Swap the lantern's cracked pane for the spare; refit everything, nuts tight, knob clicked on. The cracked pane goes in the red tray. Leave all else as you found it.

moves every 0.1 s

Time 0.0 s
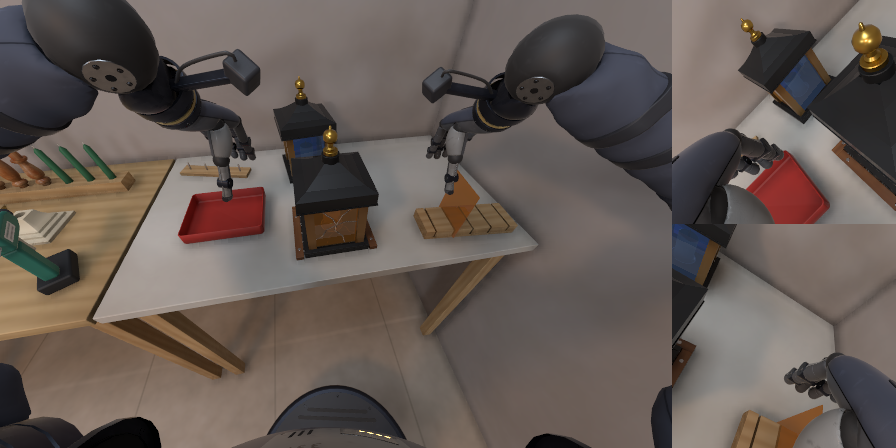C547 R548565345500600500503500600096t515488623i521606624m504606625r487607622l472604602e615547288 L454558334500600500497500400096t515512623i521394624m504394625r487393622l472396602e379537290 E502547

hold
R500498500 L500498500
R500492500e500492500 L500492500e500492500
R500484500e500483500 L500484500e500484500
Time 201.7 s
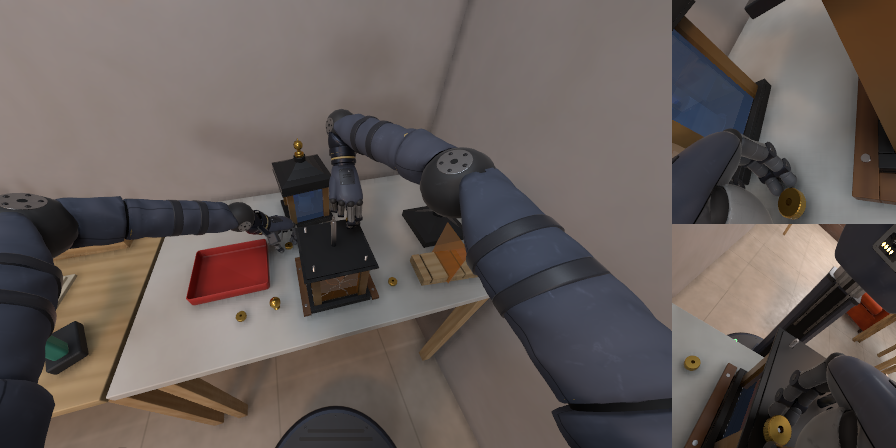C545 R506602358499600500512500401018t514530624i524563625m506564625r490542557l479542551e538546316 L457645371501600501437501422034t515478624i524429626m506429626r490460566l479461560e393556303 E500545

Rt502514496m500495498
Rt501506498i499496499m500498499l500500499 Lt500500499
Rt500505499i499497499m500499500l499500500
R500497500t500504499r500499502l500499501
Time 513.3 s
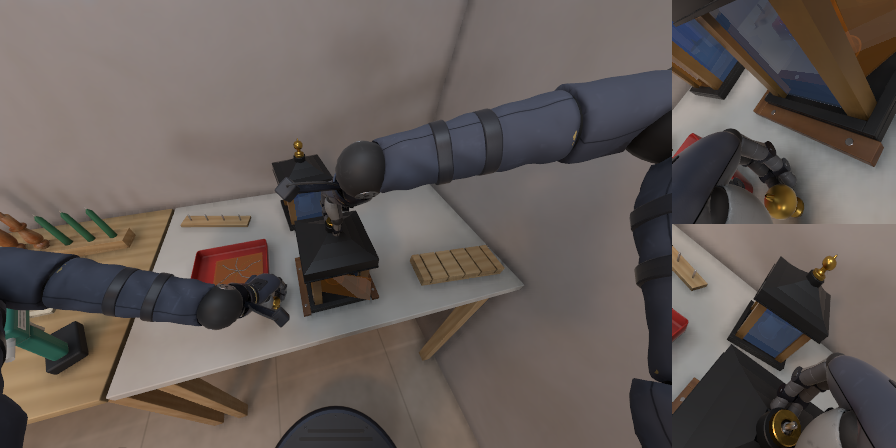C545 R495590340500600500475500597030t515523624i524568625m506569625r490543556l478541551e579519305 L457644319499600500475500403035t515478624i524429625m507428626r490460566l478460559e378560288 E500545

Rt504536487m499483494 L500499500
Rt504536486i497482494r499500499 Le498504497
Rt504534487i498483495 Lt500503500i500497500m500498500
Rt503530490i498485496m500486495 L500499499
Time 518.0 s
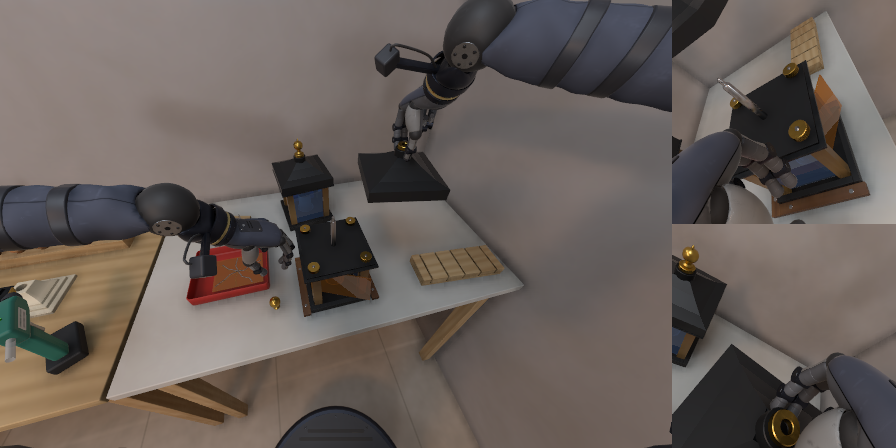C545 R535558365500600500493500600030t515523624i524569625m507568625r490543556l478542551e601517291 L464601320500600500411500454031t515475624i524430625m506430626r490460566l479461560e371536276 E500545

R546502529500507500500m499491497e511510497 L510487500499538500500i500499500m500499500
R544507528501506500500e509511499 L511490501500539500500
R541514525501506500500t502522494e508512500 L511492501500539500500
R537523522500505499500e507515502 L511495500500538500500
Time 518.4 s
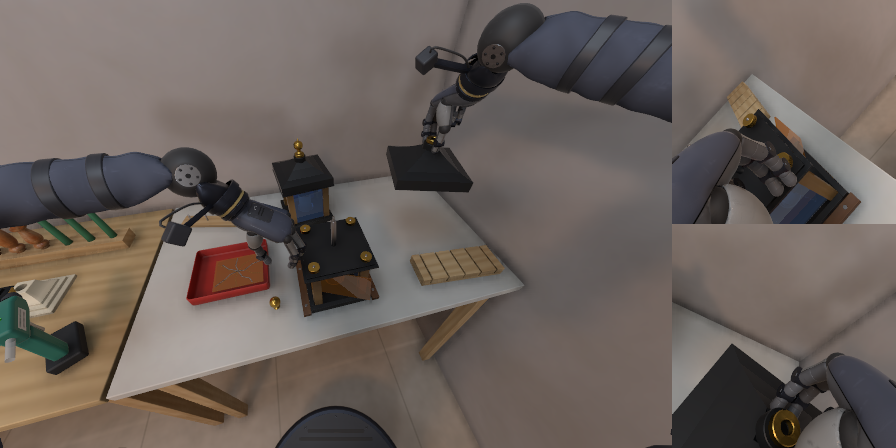C545 R554561377500600500503500600030t515523624i524569625m506568625r490543556l478542551e605521290 L468596320500600500400500509034t515478624i524429625m506429626r490460566l479461560e377539285 E500545

R531532519500504499500e507517503 L511497500500538500500
R527540517501504500500e507519503 L510500500499538500500
R524546515501504500500e506519503 L510501501499539500500
R523550513500503500500e505521504 L511501501500539500500
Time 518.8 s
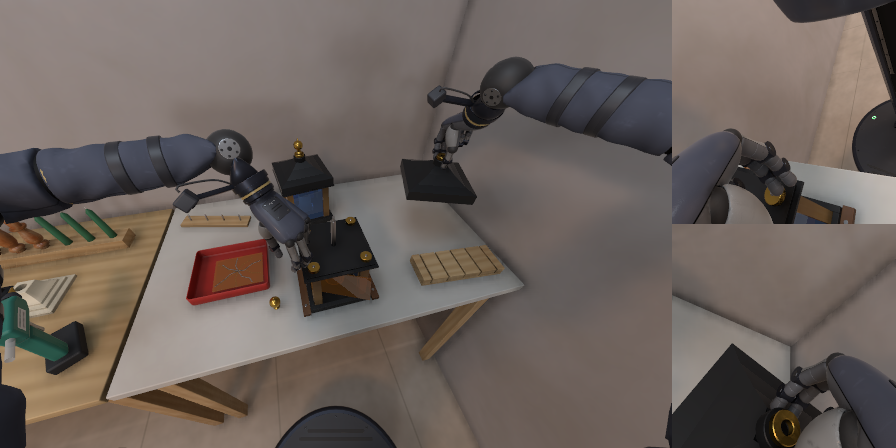C545 R566578385500600500508500600030t515523624i524569625m506568625r490543556l478542551e607529291 L473595320500600499421500561034t515478624i524429625m506429626r490460566l479461560e389542298 E500545

R522550513500503500500e503522506 L511501501500538500500
R522550513501503500500e501522507 L511501500500538500500
R521550513501503500500e499522508 L511502500500538500500
R521550513501503500500e497524509 L510502500500538500500e539499519
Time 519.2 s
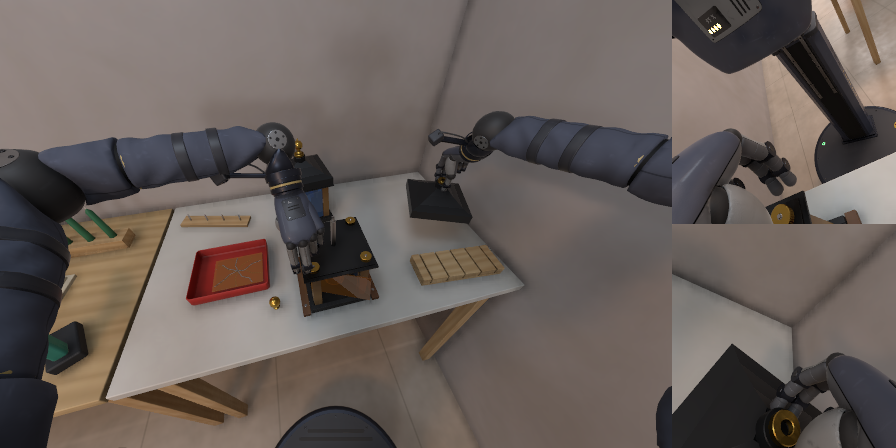C545 R576600390500600500513500599030t515523624i524569625m506568625r490543556l478542551e608539294 L477596321500600500466500594034t515478624i524429625m506429626r490460566l479461560e404543308 E500545

R521550513501503500500e495524510 L510503501500538500500e539498516
R520548512500503500500 L511503501501538500500e538498513
R515542509m500490496 L511503500501537500500e537498511
R508531505501501500500 L510503500500535500500e534491507
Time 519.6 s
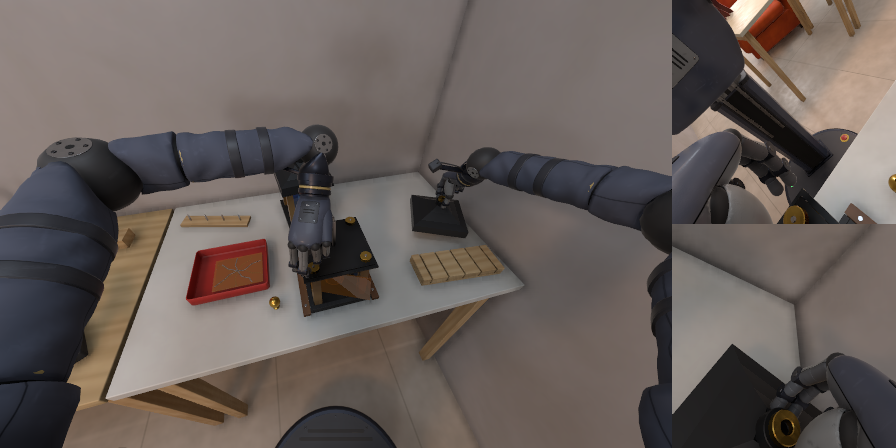C545 R584621395500600500516500599030t515523624i524569625m506568625r490543556l478542551e605549298 L482597321500600500521500598034t515478624i524429625m506429626r490460566l479461560e420542314 E500545

R503515501 L508503500500530500500e530483503
Rt502523493i498489497 L505501499500522500500e522485501
hold
L500500499501503500500
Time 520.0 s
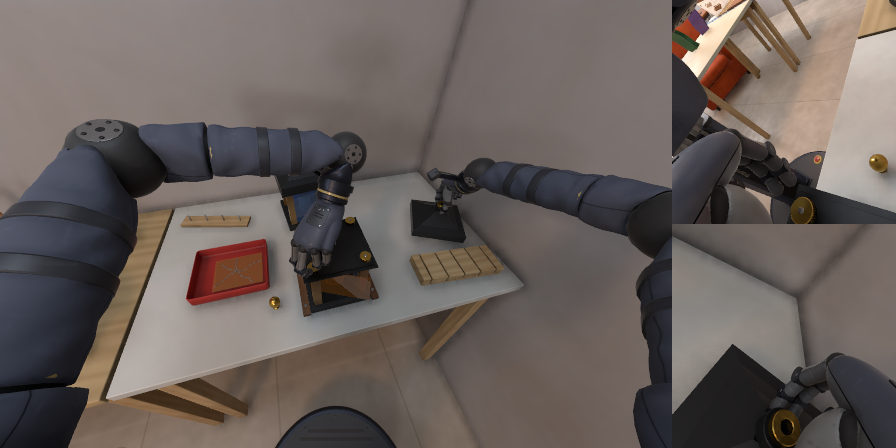C545 R585625396500600501517499599030t515523624i524569625m506568625r490543556l478542551e604551299 L484598321500600499551501586034t515478624i524429625m506429626r490460566l479461560e429537315 E500545

Rt502525493i498487497m500489496
Rm500488496 L500500500500500500500
hold
Rt502523493i498488496m500489496
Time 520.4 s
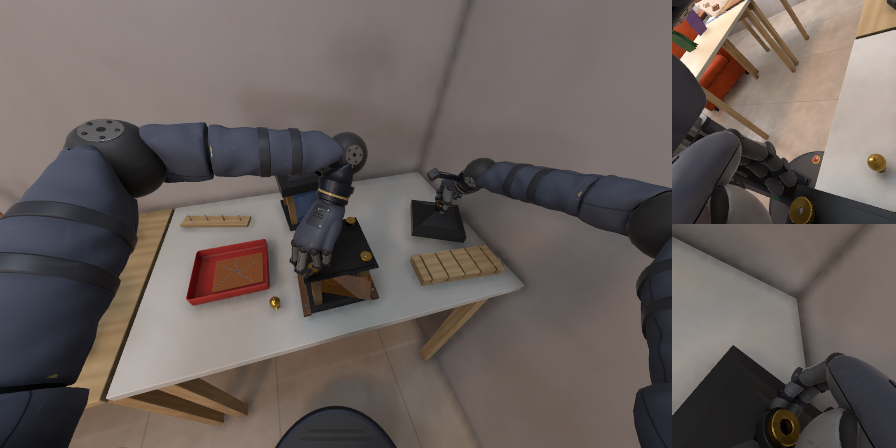C545 R585625396500600501517499599030t515524624i524569626m506568625r490543556l478542551e605551299 L484598321500600500551500586034t515478624i524429625m506429626r490460566l479461560e429537315 E500545

Rt502521495i499489497m500490497
R499497499t502519495i499490497m500491497
hold
R500498500t502519495
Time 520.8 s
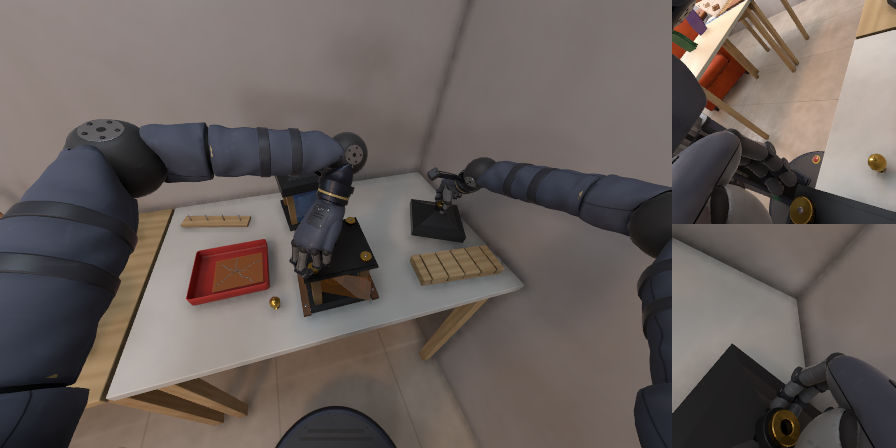C545 R585624396500600501517499599030t515523624i524569625m507569625r490543556l478542551e605551299 L484598321500600500551500586034t515478624i524429625m506429626r490460566l479461560e429537315 E500545

hold
Rt502521494i498489497m499490496 Lt500499500i500502500m500501500
R499503499500490499500 L499505499t500495499m500503499l500500499
R499508499500478499500t502522494 L499511499t500499500i500501500m500501500l501500500
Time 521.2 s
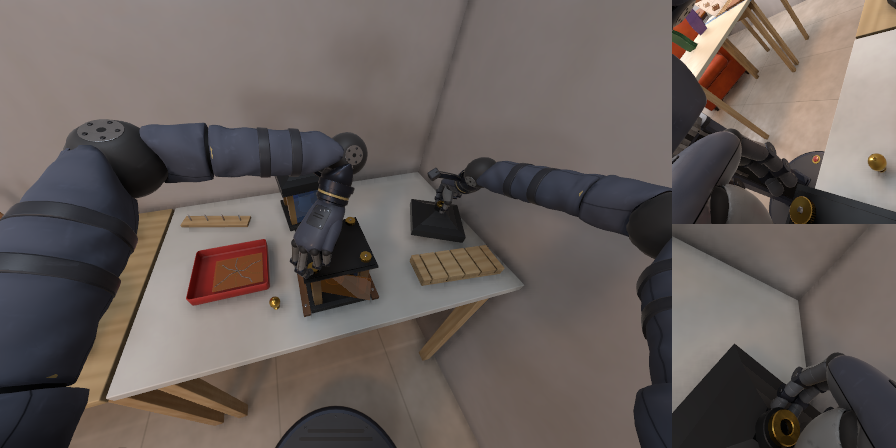C545 R585625396501600500511499599030t516523624i524569625m506568625r490543556l478542551e605552299 L484599321500600500551500586031t515476624i524430625m506430625r490460566l479461560e429538315 E500545

R500511500500472499500t501525493i499487497m500489496 L500514499l501500500
R500511501500471499500t501522494i499489497m500490497 L500513499501500500500t500500501i500503500m500502500l500500501
R500507500501479499500t500509498i499495499m500496499 L500508499t500496500i500505500m500505500
R499502499501491500500t500499500i499500500m500501500 Li500505500m500505500
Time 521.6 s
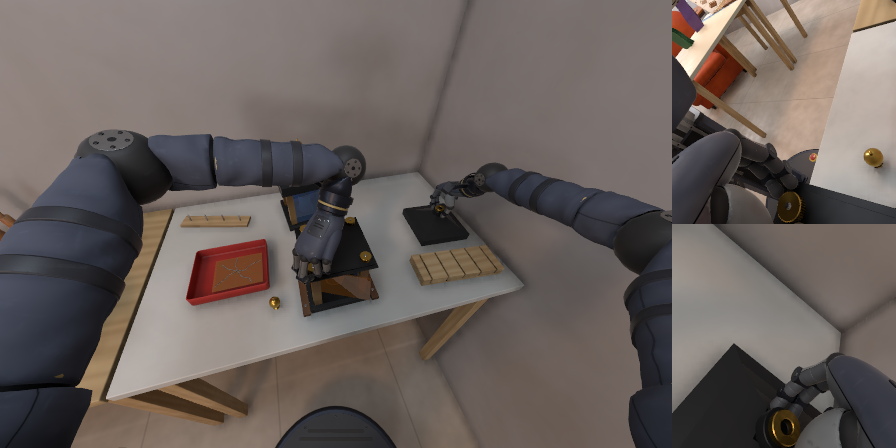C545 R585630396502600501474500597031t516523624i524569625m506568625r490543556l478542551e606559297 L484604321500600500551500586027t515475624i524433625m506433625r490460566l479461560e429541315 E500545

R499500499500498500500t500498500i500502500m500502500 L499500499t500495500i500505500m500505500
Rt500497500i500503500m500503500 Lt500499500
Rt500497500i500504500m500504500 Lt501489497i499505498m500504498l500500499
Rt500494500i500506500m500507500r500498503l501498502 Lt503472489i498512495m499511494r500500497l501500497
